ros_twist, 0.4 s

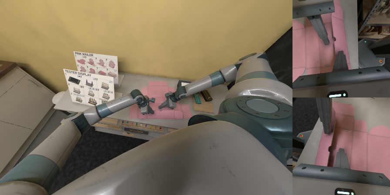R 409 -309 889, 21 43 -88, 90 -44 0, 0. L 383 -217 918, -20 -37 -91, -90 44 2, 0. Base. Head -26 57. Camera 112 -28 1655, 49 -24 -84, -44 -90 0

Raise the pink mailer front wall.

right_twist: {linear: {x: -0.002, y: 0.002, z: 0.001}, angular: {x: 0.00, y: 0.00, z: 0.00}}
right_gripper: {position: 0.000}
left_twist: {linear: {x: -0.020, y: 0.012, z: 0.025}, angular: {x: 0.01, y: -0.01, z: 0.00}}
left_gripper: {position: 0.000}
cmd_vel: {linear: {x: -0.001, y: 0.001}, angular: {z: 0.002}}
head: {pan: 0.00, tilt: 0.00}
